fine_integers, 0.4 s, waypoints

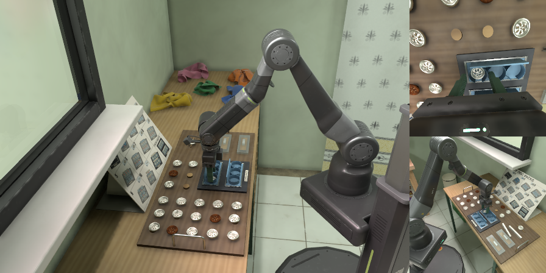R 352 410 56, 0 0 -100, 82 -57 0, 52. Base. Camera -664 884 938, 77 -35 -53, -44 -90 -5
35181,40956,5627,27855,14493,8,5183,0,0,0

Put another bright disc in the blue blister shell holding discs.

37334,40712,7972,27862,14493,23,5183,6,6,-3
